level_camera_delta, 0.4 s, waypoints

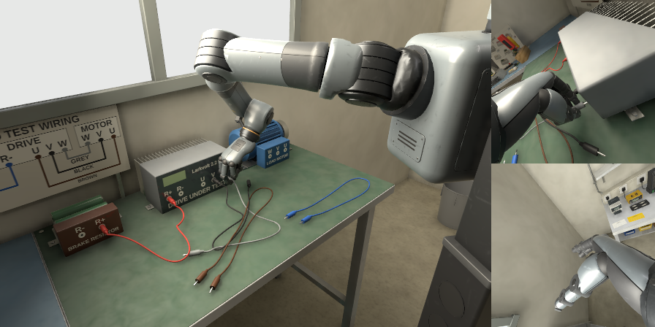R 687 1 1030, -62 39 68, 78 32 54, 96, tips 17 -13 122, 29 106 123, 6 107 125, -18 107 121. L -64 512 901, -6 99 8, 70 -1 71, 6, tips 16 -36 124, 25 -59 125, 6 -59 124, -14 -43 56. Base. Camera 566, -2 46 89, 100 3 0

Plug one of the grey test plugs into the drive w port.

R500500500 L493499509500500500494t502488496i499508497m500505498r500501500 B500500500
